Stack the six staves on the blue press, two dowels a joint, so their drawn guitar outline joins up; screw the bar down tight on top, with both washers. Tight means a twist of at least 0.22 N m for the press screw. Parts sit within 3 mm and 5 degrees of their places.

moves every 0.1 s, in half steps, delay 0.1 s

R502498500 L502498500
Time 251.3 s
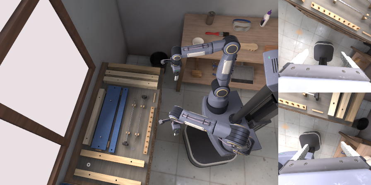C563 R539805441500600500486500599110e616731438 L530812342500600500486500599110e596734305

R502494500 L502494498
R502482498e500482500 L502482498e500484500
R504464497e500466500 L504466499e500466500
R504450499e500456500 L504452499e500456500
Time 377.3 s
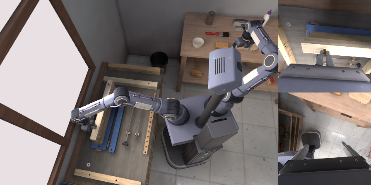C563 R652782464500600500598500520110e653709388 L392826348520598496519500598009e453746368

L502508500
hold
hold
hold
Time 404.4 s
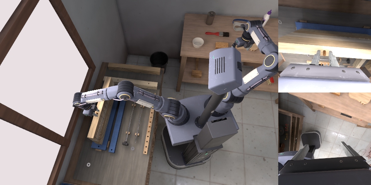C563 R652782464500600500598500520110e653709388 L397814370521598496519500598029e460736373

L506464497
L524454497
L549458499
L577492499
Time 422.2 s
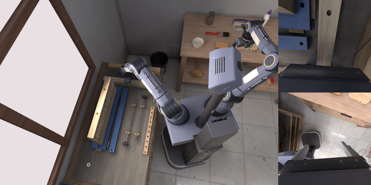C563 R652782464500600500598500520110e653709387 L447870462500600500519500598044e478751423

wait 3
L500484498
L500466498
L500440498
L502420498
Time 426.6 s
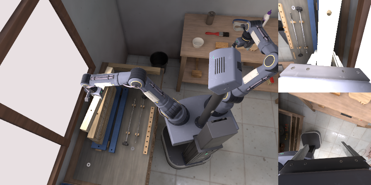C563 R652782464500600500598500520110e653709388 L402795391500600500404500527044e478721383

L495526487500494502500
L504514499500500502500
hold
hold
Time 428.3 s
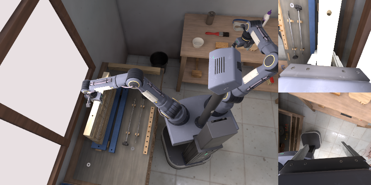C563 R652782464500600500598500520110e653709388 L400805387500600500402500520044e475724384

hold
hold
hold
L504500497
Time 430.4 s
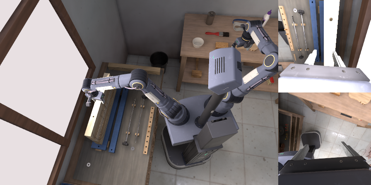C563 R652782464500600500598500520110e653709388 L406796384500600501405499531047e482717378

L574526470506538497500
L574536470504536497500
L574548470503536495500
L573556468503538495500
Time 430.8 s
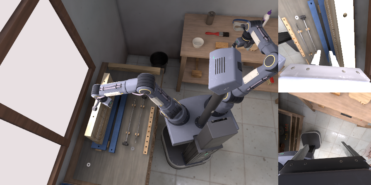C563 R652782464500600500598500520110e653709388 L421801378502600504417499556028e491711367

L573562468503538495500
L572562470504536497500
L574562470503536495500
L575564467503538495500
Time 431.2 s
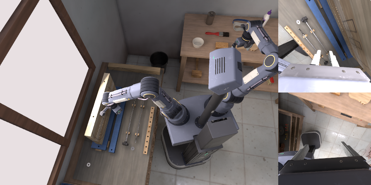C563 R652782464500600500598500520110e653709388 L436814372506600506435500576028e496709361

L573564468503538495500
L573564468503538495500
L571562468501536496500
L573562468501538496500
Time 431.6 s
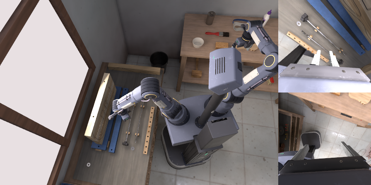C563 R652782464500600500598500520110e653709388 L452828365511599506458500591028e495709361

L575564467501538494500
L573562468501538494500
L571562468501538496500
L573564466501538496500
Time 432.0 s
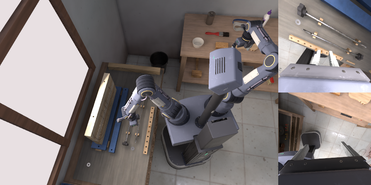C563 R652782464500600500598500520110e653709388 L467841359516599503484500599028e489712366

L571562466499536496500
L565556469499534496500
L550544476499528496500
L533528483500518498500
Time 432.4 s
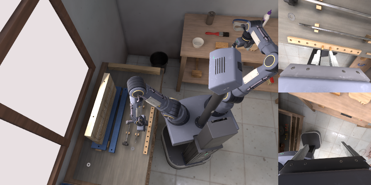C563 R652782464500600500598500520110e653709388 L482854352519598498511500599028e476720368

L519514492500510498500
L507504497
hold
hold
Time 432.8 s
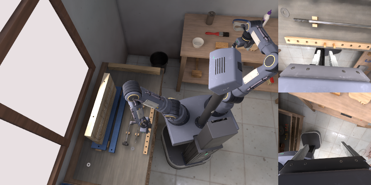C563 R652782464500600500598500520110e653709388 L487858350521598496519500598028e471724365

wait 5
L498502498
hold
hold
hold
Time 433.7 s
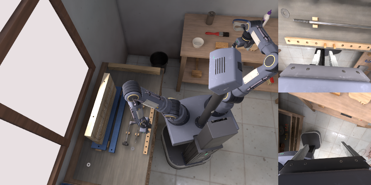C563 R652782464500600500598500520110e653709388 L486859350521598496519500598028e471724365

L500510500
L500522500
L500538500
L500544500
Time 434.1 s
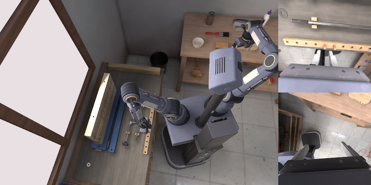C563 R652782464500600500598500520110e653709388 L486862350521598496519500598028e468727364

L500540500
L500530500
L500516500
hold
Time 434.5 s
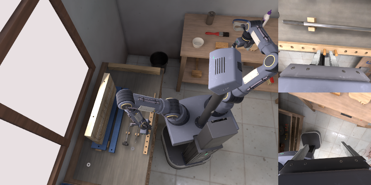C563 R652782464500600500598500520110e653709388 L486870350521598496519500598028e461735359

hold
L502498500502500502472
hold
L502498498500500500500
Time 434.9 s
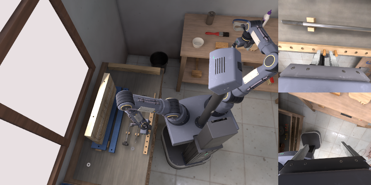C563 R652782464500600500598500520110e653709388 L486870350520598496519500598028e460736357

L500500500
hold
hold
L500498498
L500484498
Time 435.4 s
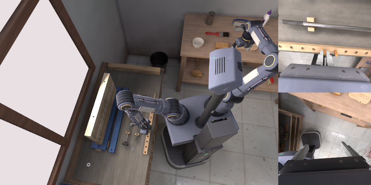C563 R652782464500600500598500520110e653709388 L486870350521598496519500598009e460736357

L500466498
L500456500
L502460500
L502476500
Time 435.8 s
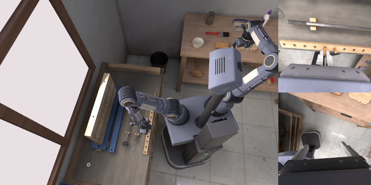C563 R652782464500600500598500520110e653709388 L486864350520598496519500598009e465730361

hold
hold
hold
L502484498
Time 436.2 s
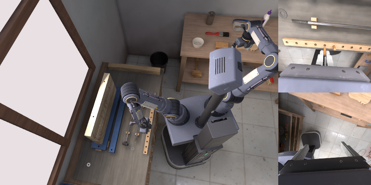C563 R652782464500600500598500520110e653709388 L486861350521598496519500598009e468727363

L498464498
L484444501
L466430504
L444426507
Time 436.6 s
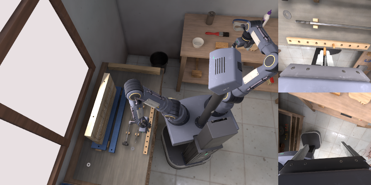C563 R652782464500600500598500520110e653709388 L484855350520598496519500598009e476720367

L426428506
L414430506
L412428507
L414430508
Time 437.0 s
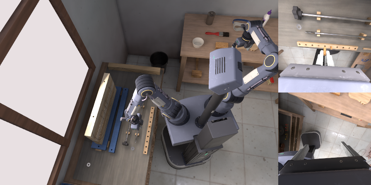C563 R652782464500600500598500520110e653709388 L470839352520598496519500598009e491712365

L412428509
L412430509
L412430509
L412430511
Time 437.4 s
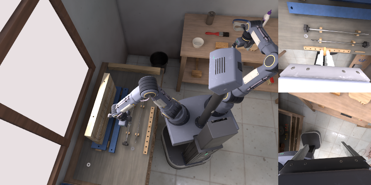C563 R652782464500600500598500520110e653709388 L452824354521598496519500598009e493710363

L412428511
L410428509
L410430509
L412430511
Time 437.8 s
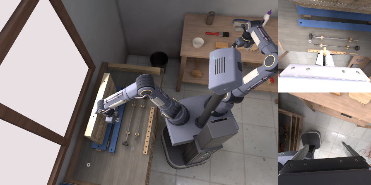C563 R652782464500600500598500520110e653709388 L434809355521598496519500598009e489712367

L412430511
L408436510
L402444509
L398462509
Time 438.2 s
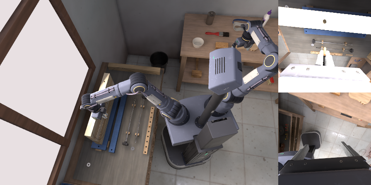C563 R652782464500600500598500520110e653709388 L416795358521598496519500598009e478719374

L400482511
L420496509
L448504504
L476504501
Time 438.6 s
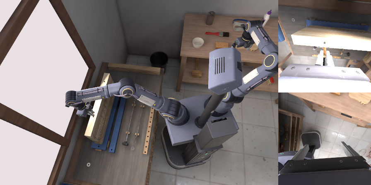C563 R652782464500600500598500520110e653709388 L396789360521598496519500598009e461736376

hold
hold
hold
hold
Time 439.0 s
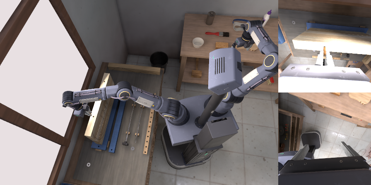C563 R652782464500600500598500520110e653709388 L393790360521598496519500598009e458740374

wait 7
L509506496
L515516495
L516520497
L511522496
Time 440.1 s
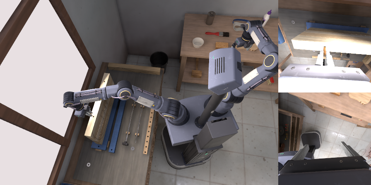C563 R652782464500600500598500520110e653709388 L394792360521598496519500598009e459738375

L506522497
L504518497
L504510499
hold
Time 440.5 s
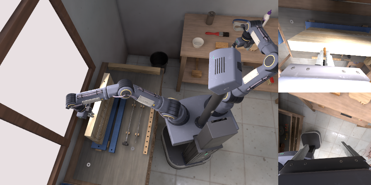C563 R652782464500600500598500520110e653709388 L395796360521598496519500598009e460737376

hold
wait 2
L502504498
L502510498
L502514500
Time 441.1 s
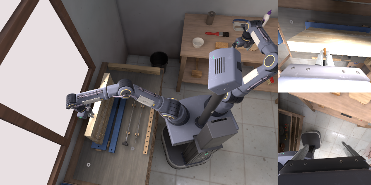C563 R652782464500600500598500520110e653709388 L395797360520598496519500598009e460737376

L502512500500500500520
L504508499
hold
hold
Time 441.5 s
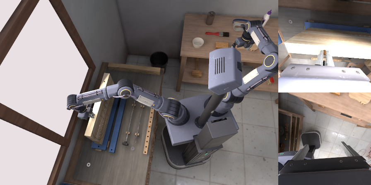C563 R652782464500600500598500520110e653709388 L395800360521598496519500598009e460737377

L502498498
hold
L502494498
L502482500
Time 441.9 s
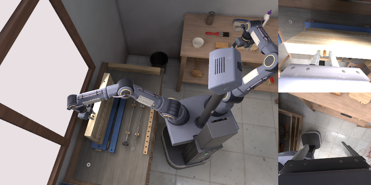C563 R652782464500600500598500520110e653709388 L395800360521598496519500598029e460737377

L506466499
L522454498
L542456498
L569492499
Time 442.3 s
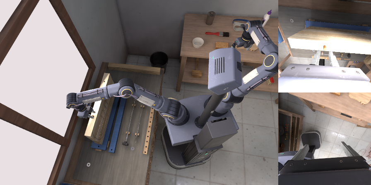C563 R652782464500600500598500520110e653709388 L398793360521598496519500598029e462735376

L587536499e571432507
L596562500e569440499
L593566498e561452488
L591566497
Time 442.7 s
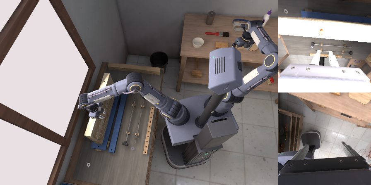C563 R652782464500600500598500520110e653708388 L415801360520598496519500598029e475722376

L591568499
L592570501
L591568499
L591568499
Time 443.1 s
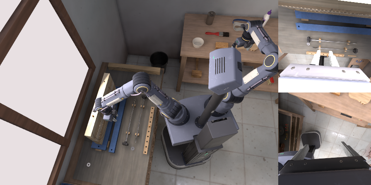C563 R652782464500600500598500520110e653709388 L436818360520598496519500598029e487714370

L591568499
L589568499
L591568499
L589568499
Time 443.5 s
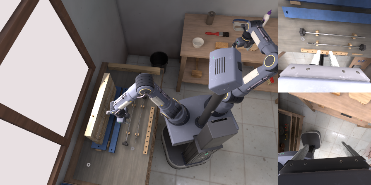C563 R652782464500600500598500520110e653709388 L453831360521598496519500598029e489712368

L589568499
L592570501
L590568501
L586566500
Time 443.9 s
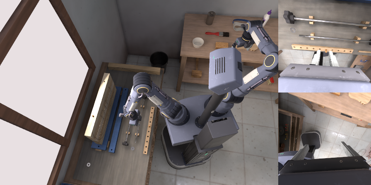C563 R652782464500600500598500520110e653709388 L472846360521598496519500598029e486714371

L581562497
L560544496
L542530498
L520514500
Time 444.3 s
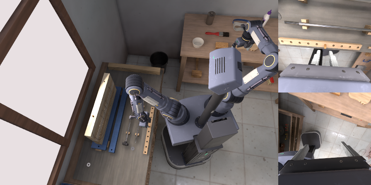C563 R652782464500600500598500520110e653709388 L487857360521598496519500598029e475722373

hold
hold
hold
hold
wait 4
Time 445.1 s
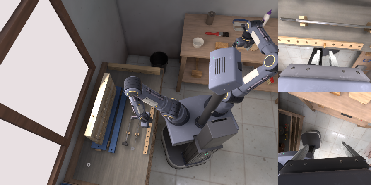C563 R652782464500600500598500520110e653709388 L488858360521598496519500598029e472723371

L500500498
L498502498
hold
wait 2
L502510500
